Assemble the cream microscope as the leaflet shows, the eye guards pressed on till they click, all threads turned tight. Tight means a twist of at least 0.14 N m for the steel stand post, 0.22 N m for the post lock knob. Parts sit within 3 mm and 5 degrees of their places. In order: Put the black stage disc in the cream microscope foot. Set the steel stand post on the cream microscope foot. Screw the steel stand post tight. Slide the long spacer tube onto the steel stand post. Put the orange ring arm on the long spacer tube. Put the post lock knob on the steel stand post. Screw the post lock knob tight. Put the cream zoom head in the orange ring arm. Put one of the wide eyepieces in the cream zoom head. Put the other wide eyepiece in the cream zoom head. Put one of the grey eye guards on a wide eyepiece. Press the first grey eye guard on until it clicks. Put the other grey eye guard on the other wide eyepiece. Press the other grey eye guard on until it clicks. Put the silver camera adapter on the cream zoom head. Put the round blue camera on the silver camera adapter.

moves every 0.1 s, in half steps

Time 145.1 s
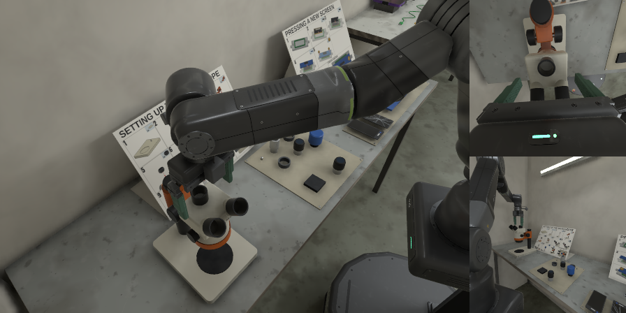C546 R481624345500600500569500573110e571542343

R518460515
R538478529
R561494546
R579512561
R589524570500500500460
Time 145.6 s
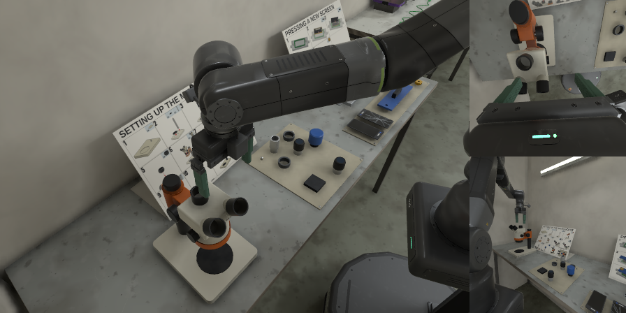C546 R493620354500600500569500573110e582534348

R591532571500500500460
R591536569500500500460
R591538569502500499460
R591540569
R591540569
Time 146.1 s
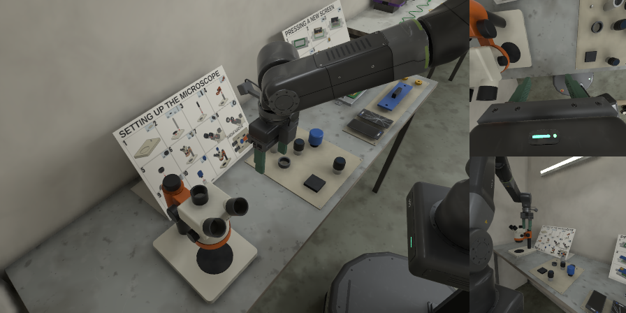C546 R518631374499600500569500573070e597526355

R591540569
R588540568
R588540568
R588540568
R590542568
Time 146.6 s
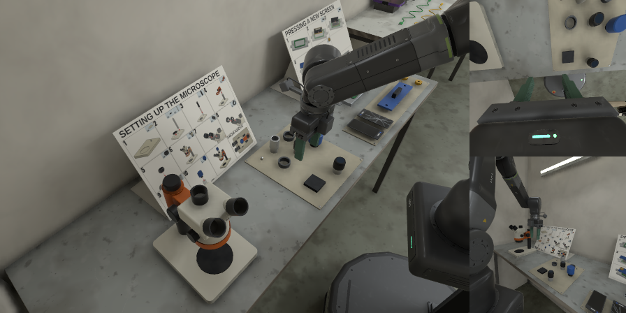C546 R543642393499600500569501573057e606523361

R588544568
R586546567
R585552565
R582558562
R573566557
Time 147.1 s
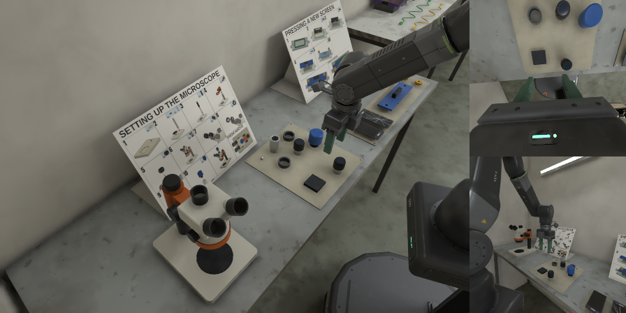C546 R567656411499600500569501573057e606524371

R562572550
R543568536
R524556519
R509536507
R505520502
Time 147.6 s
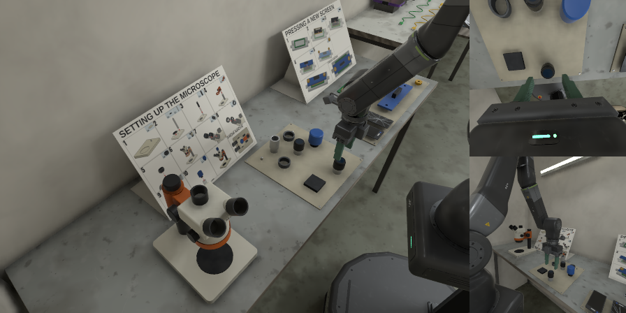C546 R577673420500600500569500573057e597531384

R502508499
hold
hold
hold
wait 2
R499500496
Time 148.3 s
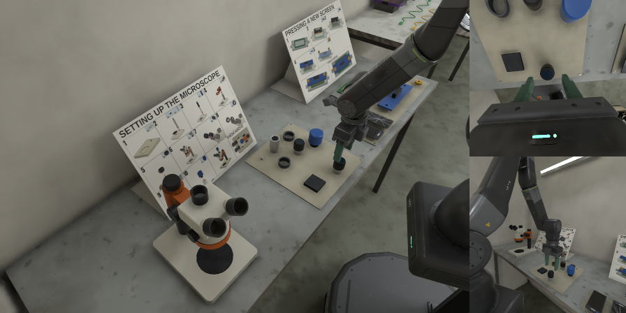C546 R577674420500600500569500573057e596532384

hold
hold
hold
R502520499
R501540497
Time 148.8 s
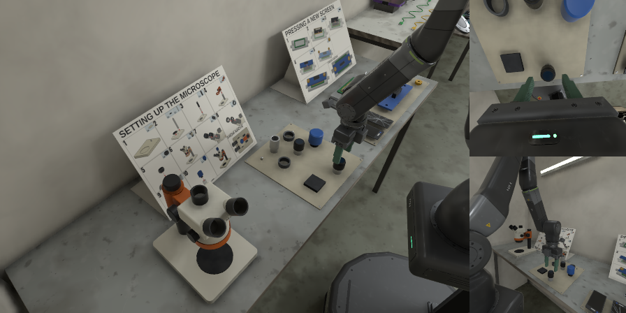C546 R577677419500600500569500573057e594533385

R501546497
R502540499
R502532499
R501526497
R499514498
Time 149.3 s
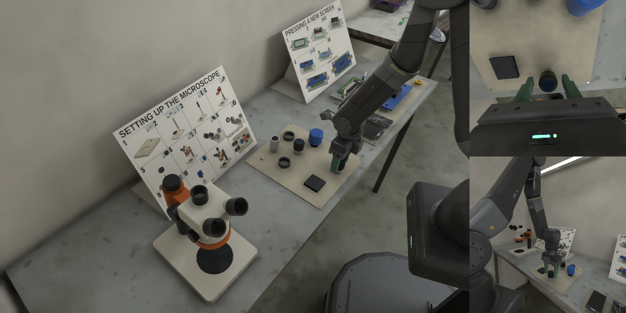C546 R577687419500600500569500573057e586540392

hold
R502498499
R502498499500500500460
R502498499500500500460
R500498500500500500460
R501500497500500500460
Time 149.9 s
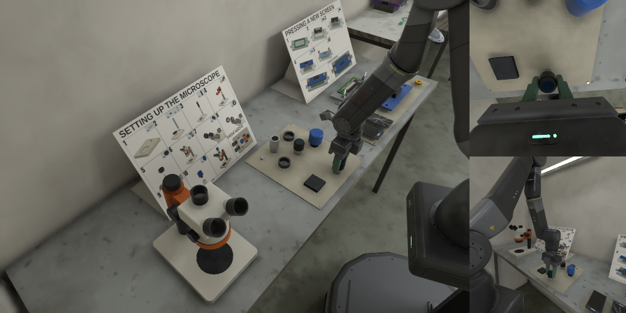C546 R577687419500600500569500573035e585540392

R501500497500500500490
R501500497500500500490
R502500499500500500490
hold
hold
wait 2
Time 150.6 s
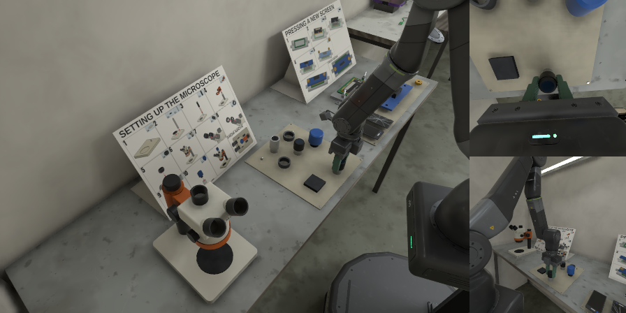C546 R577687419500600500569500573035e585540392

R501480497
R499460498
R497452492
R493454486501500502500
R476452464504500505500
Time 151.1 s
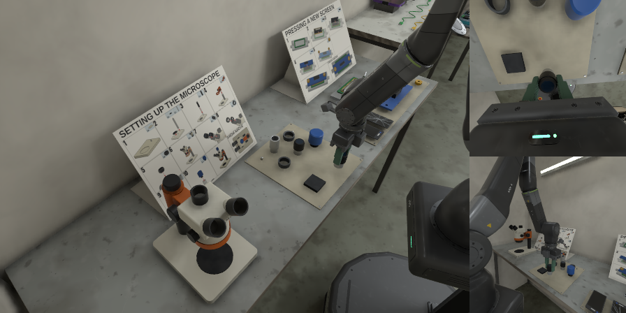C546 R575676417499600501569500573035e592534386

R460448442507500508500
R448444427510500509500
R443442418510500511500
R439442413511500513500
R439442413510500516500
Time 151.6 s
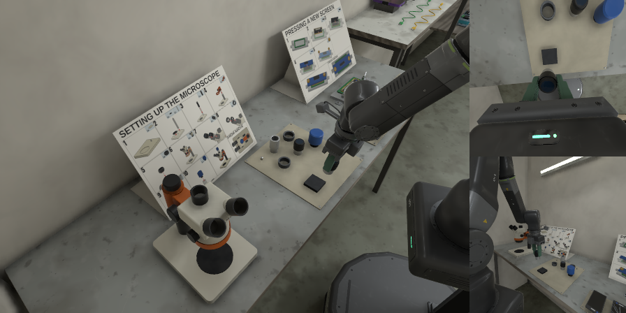C546 R560661396489599511569499572035e603524364

R439444413512500515500
R437444414512500515500
R437446414512498515500
R435446415512498517500
R435444415515500518500
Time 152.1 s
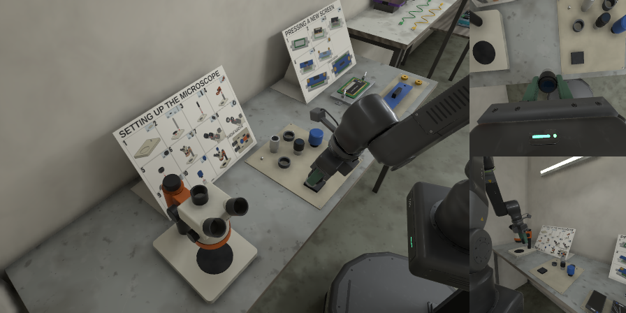C546 R542645372475594524569500573035e615521352

R435444415514500516500
R435444415512498517500
R435444415512500517500
R437442414514500516500
R437442414514498516500
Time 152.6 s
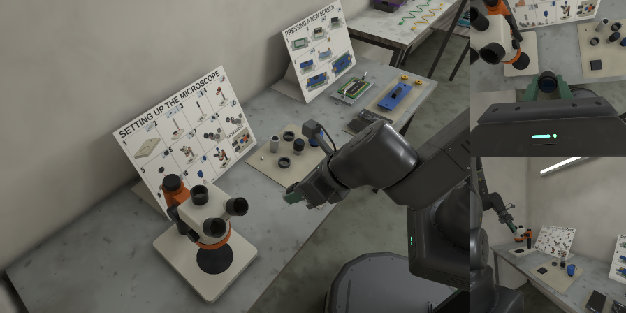C546 R525630348462585537569500573035e615521344

R436444417514498514500
R434446417514500514500
R430452419512500515500
R427456422511500513500
R431468438508498510500
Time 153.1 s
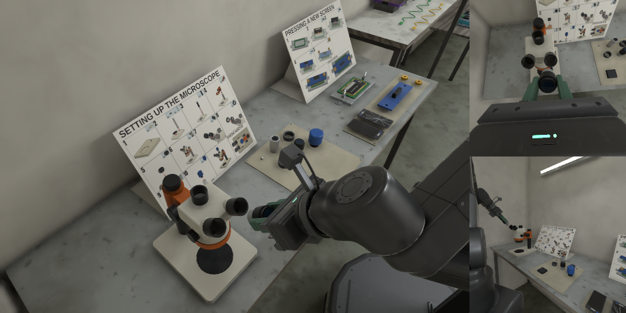C546 R505616325452575546569500573035e605525333

R438486456507498508500
R445504482505500507500
R455516499504500505500
R471518508
R486514509
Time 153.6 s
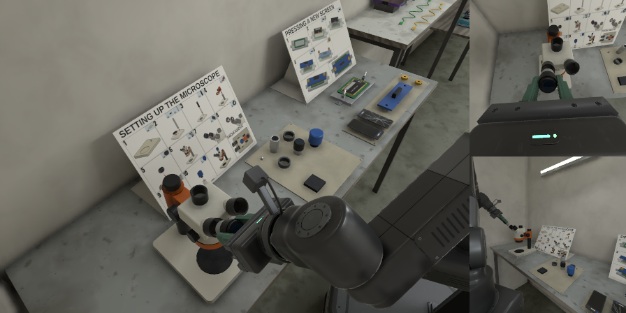C546 R493619322449571549568500573035e594531327

R496506508
hold
R503498501501500502500
hold
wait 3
R503498503
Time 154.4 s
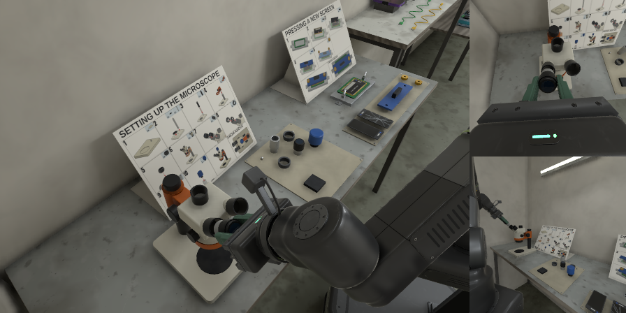C546 R492620323448570549568500573035e594531327

R504498505
hold
hold
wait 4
R498504505
R493510511
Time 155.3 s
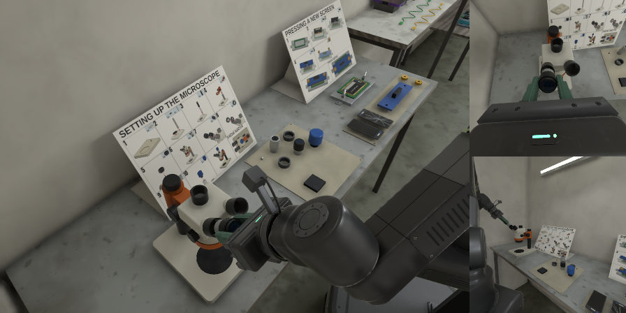C546 R492620323448570549568500573035e593531327

R491510512
R494508508
R496506506498500501500
R496506506
hold
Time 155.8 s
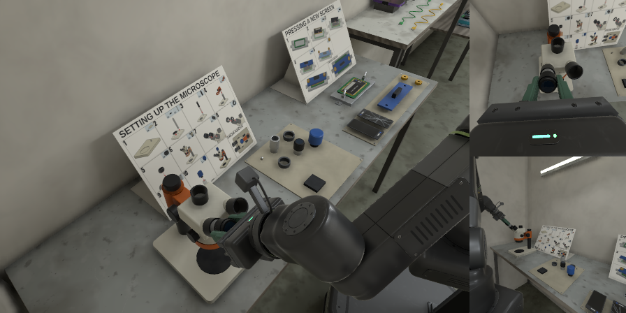C546 R490623325448571548568501573035e591533327

hold
hold
R498504507
R491512512
R490514512
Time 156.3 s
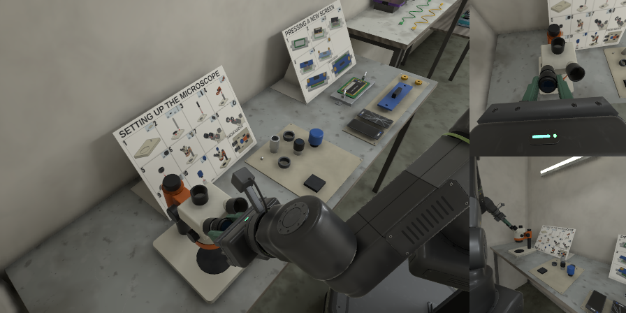C546 R488625327448571548569500573035e589533327

R493512511
hold
R501500504
hold
hold
R501500502500500500511
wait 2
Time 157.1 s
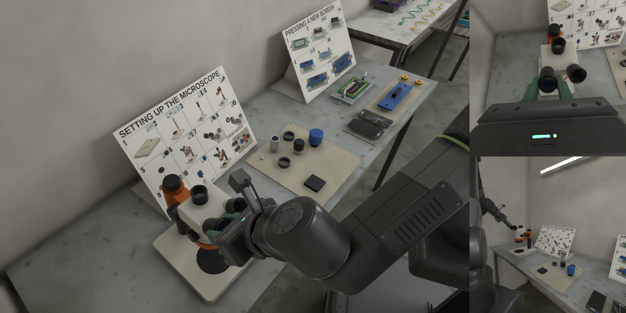C546 R487626328448571548569500573035e588534327

hold
hold
hold
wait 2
R514482491
R527466480
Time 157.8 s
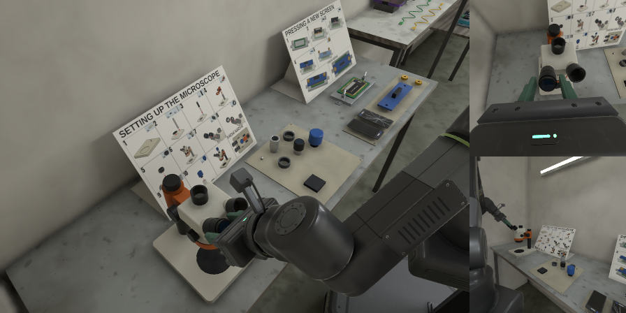C546 R489624326448571548568500573046e589533327

R535458475497500499500
R537458478497502499500
R540466494496504499500
R544478516491506499500
R551498548489508498500
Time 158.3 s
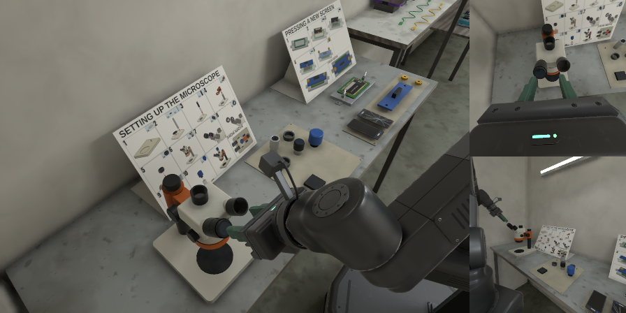C546 R500616325450573546571504571046e600528330

R554516574485512499512
R552530592480516499500
R549540601480518497500
R546546605477520495500
R543548603475520496500
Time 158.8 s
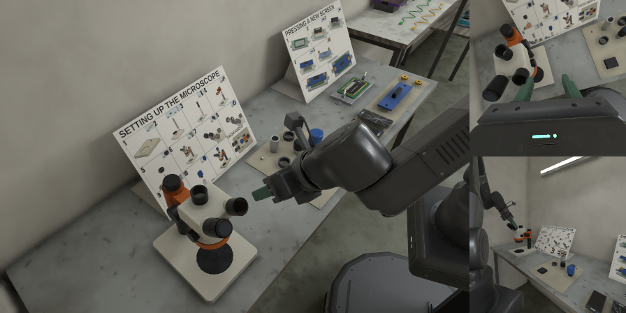C546 R513626352459583538581514556058e608523342

R542548604477522495500
R542550604476524494500
R539550603476526492500
R541548602476526492500
R541548602478526491500
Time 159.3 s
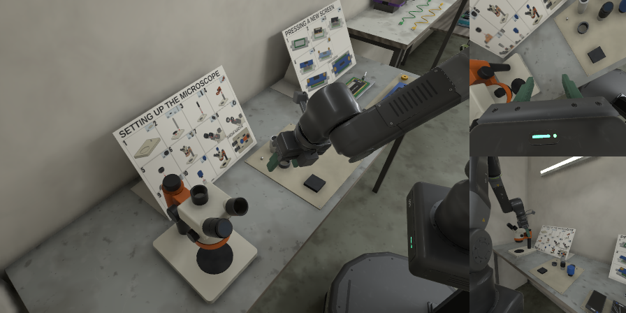C546 R524640380472593525593519532058e607523351

R542548604480528490500
R541548602480528490500
R541548602481528490500
R539548603483526489500
R541550602485526488500
